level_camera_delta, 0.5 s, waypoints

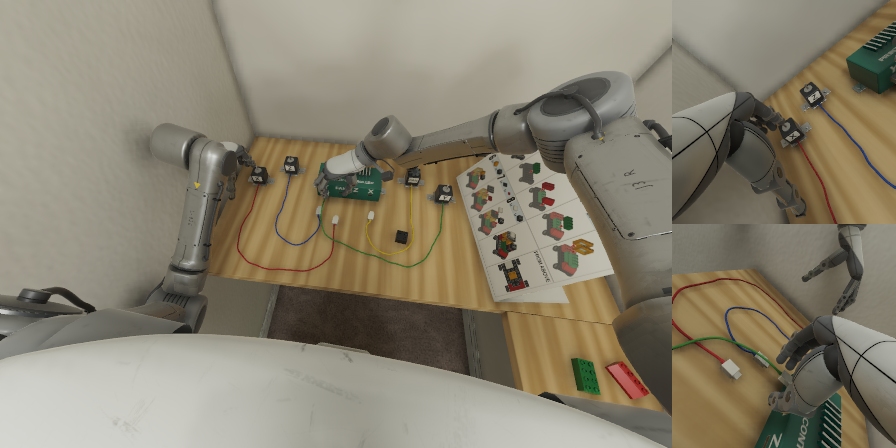R -1 597 480, -11 99 3, -99 -10 -5, 41, tips 14 22 134, 25 79 135, 7 79 135, -11 43 71. L -262 542 485, 0 100 0, -17 0 -99, 104, tips 9 10 133, 25 -112 135, 6 -113 135, -11 -113 131. Camera 663, 0 85 53, 100 0 0

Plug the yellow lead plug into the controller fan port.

R589509457497503492497t500501500i500499500m500498500r500500500 L500500500
